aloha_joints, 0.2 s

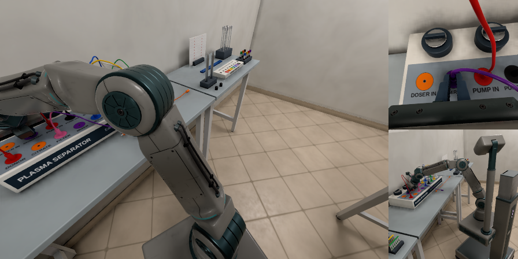R joints -22 24 31 82 -38 44 42, 571 421 105, 58 27 -77, 41 -91 -2, 11. Torso joints 285. Base. Camera -4 110 451, 64 -35 -69, -49 -87 0
[-0.375, 0.422, 0.540, 1.431, -0.659, 0.766, 0.738, 0.10, 0.285, 0.000, 0.000, 0.000]

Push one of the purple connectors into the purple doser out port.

[-0.374, 0.423, 0.542, 1.424, -0.654, 0.773, 0.732, 0.00, 0.285, 0.000, 0.000, 0.000]
